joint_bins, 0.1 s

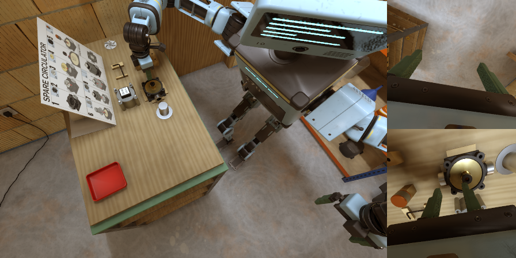R joints 138 70 -103 112 -80 94 -129, 445 -376 123, 0 0 -100, 17 99 0, 40. L joints 59 114 -12 121 119 -98 24, 307 463 231, 0 0 -100, 0 100 0, 110. Torso joints 407. Base. Camera 646 215 838, -26 -32 -91, -81 59 3

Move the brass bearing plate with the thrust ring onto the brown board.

125 124 128 130 127 125 134 93 128 128 128 128 128 128 128 255 128 128 128 128
